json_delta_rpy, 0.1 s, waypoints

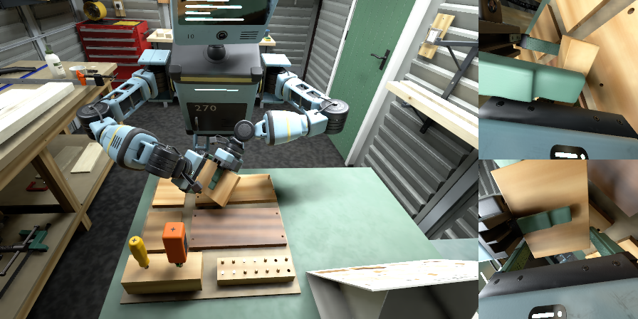R 472 -36 930, -51 50 -71, 51 -49 -71, 110. L 508 -9 913, 51 -48 -71, -50 50 -70, 18. Base. Camera 1045 13 1461, -78 8 -63, 7 100 4

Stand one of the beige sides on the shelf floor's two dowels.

{"right": {"position": {"x": -0.5, "y": 0.3, "z": -0.3}, "rotation": {"roll": 0.4, "pitch": -0.2, "yaw": 0.5}, "grip": 0.91}, "left": {"position": {"x": -0.1, "y": -1.0, "z": 2.0}, "rotation": {"roll": -0.1, "pitch": 0.3, "yaw": -0.1}, "grip": 0.00}, "base": {"forward": 0.3, "left": -0.3, "turn_left": 0.0}}
